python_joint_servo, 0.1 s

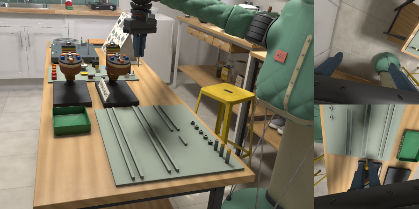R joints 112 48 -101 112 -74 89 -39, 701 -193 1050, 0 0 -100, 98 20 0, 10. L joints 4 110 11 113 115 -95 26, 564 563 1157, 0 0 -100, 0 -100 0, 110. Torso joints 564. Base. Camera 1142 788 1306, -44 -81 -39, -89 45 7
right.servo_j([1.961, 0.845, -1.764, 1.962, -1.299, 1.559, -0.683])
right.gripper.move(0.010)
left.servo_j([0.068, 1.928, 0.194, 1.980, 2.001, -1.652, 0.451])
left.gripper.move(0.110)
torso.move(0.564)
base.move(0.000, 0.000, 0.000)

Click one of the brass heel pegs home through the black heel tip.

right.servo_j([1.979, 0.906, -1.769, 1.895, -1.301, 1.606, -0.777])
right.gripper.move(0.000)
left.servo_j([0.066, 1.928, 0.194, 1.980, 2.001, -1.652, 0.450])
